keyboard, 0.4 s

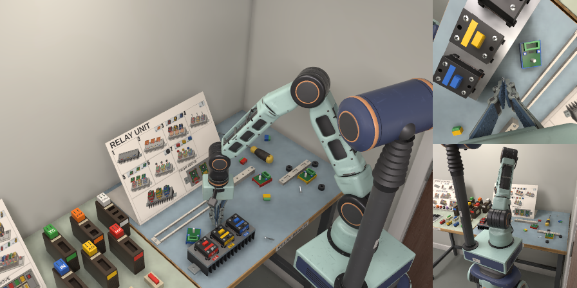R 49 1355 1188, 0 100 1, -100 0 -6, 2. Base. Camera 1382, 2 65 76, 100 -4 0

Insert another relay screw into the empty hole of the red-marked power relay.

> d9 r12 w70 e23 x2
